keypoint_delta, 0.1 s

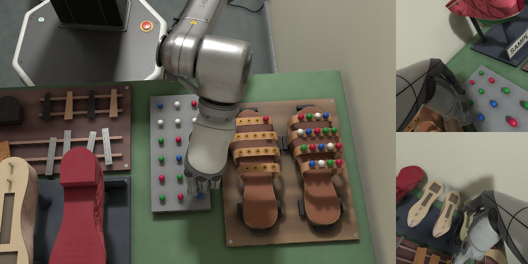R -406 538 267, 0 100 0, -9 0 -100, 104, tips 9 -10 133, 25 112 135, 7 113 135, -11 113 131. L -9 806 237, -1 100 -7, 21 7 98, 7, tips 17 -34 122, 18 -68 124, 7 -47 80, -11 -44 71. Base. Camera 839, -1 93 37, 100 2 0

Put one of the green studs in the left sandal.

R500500500 L499503500501501505499500496t500500500i500500500m500500500r500500500 B500500500
